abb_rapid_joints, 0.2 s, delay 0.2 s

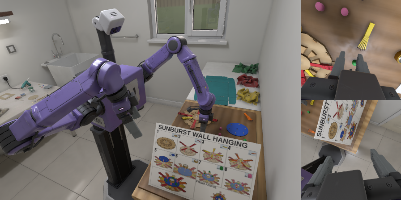R joints 149 69 72 117 -18 -118 51, 396 -245 405, 24 20 -95, 64 -77 0, 94. L joints 136 8 10 104 -12 -41 40, 491 220 67, -1 0 -100, 16 -99 -1, 30. Torso joints 713. Base. Camera 732 -595 791, -51 68 -52, 83 56 -9
T_ROB_R: MoveAbsJ [149.2,69.5,71.7,117.2,-17.6,-118.1,51.1], vmax, fine, tool0;
T_ROB_R: g_MoveTo 94.0;
T_ROB_L: MoveAbsJ [136.1,8.0,9.6,104.5,-11.7,-40.8,39.9], vmax, fine, tool0;
T_ROB_L: g_MoveTo 29.8;
Set_torso [713.4];
Set_base [0.0,0.0,0.0];

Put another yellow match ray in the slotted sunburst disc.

T_ROB_R: MoveAbsJ [149.2,69.5,71.7,117.3,-17.6,-118.1,51.1], vmax, fine, tool0;
T_ROB_L: MoveAbsJ [127.8,6.3,13.7,92.7,-12.3,-45.1,35.7], vmax, fine, tool0;
